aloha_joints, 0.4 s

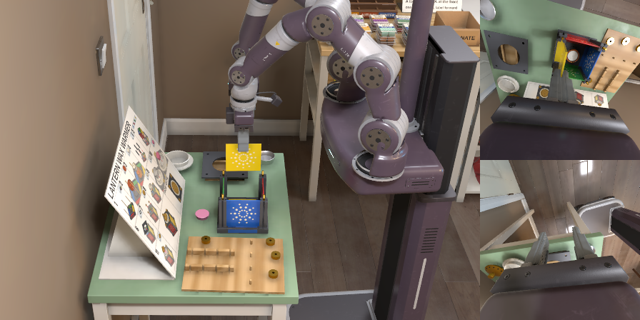R joints 29 25 25 112 0 18 -114, 346 -348 103, 0 0 -100, -100 9 0, 48. L joints -28 13 26 99 0 42 25, 384 14 210, -1 1 -100, 6 100 1, 2. Torso joints 752. Base. Camera 552 1551 1213, -9 -82 -56, -100 9 1
[-0.495, 0.222, 0.455, 1.733, -0.004, 0.739, 0.434, 0.02, 0.507, 0.432, 0.444, 1.957, 0.000, 0.310, -1.989, 0.51, 0.752, 0.000, 0.000, 0.000]

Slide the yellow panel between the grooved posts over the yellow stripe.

[-0.505, 0.244, 0.471, 1.728, 0.005, 0.705, 0.410, 0.00, 0.508, 0.431, 0.444, 1.957, 0.003, 0.311, -1.993, 0.51, 0.752, 0.000, 0.000, 0.000]
